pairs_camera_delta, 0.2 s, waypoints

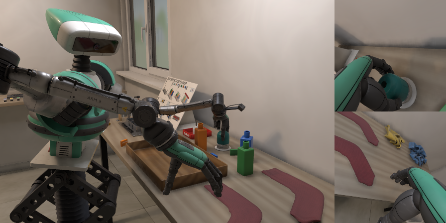R 57 185 732, 3 97 25, 100 -4 6, 96, tips 15 -12 123, 21 106 124, 4 106 125, -13 107 122, -28 104 102. L 278 120 1499, 3 97 25, -30 25 -92, 51, tips 15 -13 124, 24 -78 125, 6 -80 125, -10 -43 56, -22 -42 51. Base. Camera 556, -2 -97 -25

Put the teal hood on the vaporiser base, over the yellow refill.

R: position x=+2 y=-1 z=+2 rotation rx=-0.1 ry=+0.0 rz=+0.1 | L: position x=-1 y=+10 z=+1 rotation rx=+0.9 ry=+29.7 rz=+8.4 grip=-15 thumb thumb_x=+3 thumb_y=-35 thumb_z=-8 index index_x=-2 index_y=+15 index_z=-3 middle middle_x=+0 middle_y=+17 middle_z=-4 ring ring_x=+0 ring_y=+0 ring_z=+0 little little_x=+0 little_y=+0 little_z=+0 | base forward=+0 left=+0 turn_left=+0.0
